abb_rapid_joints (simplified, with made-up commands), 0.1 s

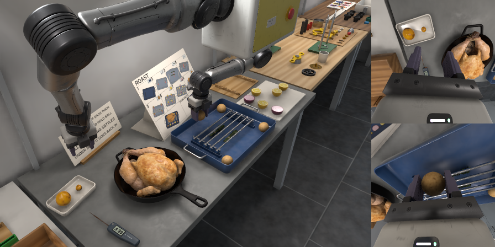R joints 14 19 -78 104 17 -89 88, 211 -13 97, 0 -1 -100, -17 -98 1, 47. L joints 19 95 -77 112 48 -19 34, 266 533 230, 30 -6 -95, -22 -98 -1, 50. Torso joints 583. Base. Camera -490 858 875, 54 -60 -60, -74 -67 0
T_ROB_R: MoveAbsJ [14.0,18.9,-78.4,104.1,17.4,-88.7,87.9], v10, fine, tool0;
T_ROB_R: g_MoveTo 46.8;
T_ROB_L: MoveAbsJ [19.2,95.2,-77.2,112.3,47.8,-19.2,33.8], v10, fine, tool0;
T_ROB_L: g_MoveTo 49.9;
Set_torso [582.7];
Set_base [0.0,0.0,0.0];

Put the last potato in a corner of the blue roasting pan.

T_ROB_R: MoveAbsJ [16.9,11.1,-80.8,97.0,18.5,-88.9,83.9], v400, fine, tool0;
T_ROB_R: g_MoveTo 45.2;
T_ROB_L: MoveAbsJ [19.1,95.3,-77.2,112.3,47.9,-19.1,33.7], v10, fine, tool0;
